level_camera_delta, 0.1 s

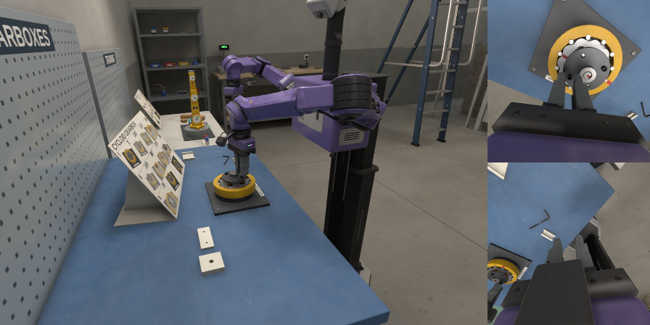R -53 312 1279, 0 100 0, 47 0 88, 26. L -19 409 846, 0 100 1, -59 -1 81, 17. Base. Camera 514, -1 41 91, 100 3 0

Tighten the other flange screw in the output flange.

R500500500 L500500500500432500500 B500500500
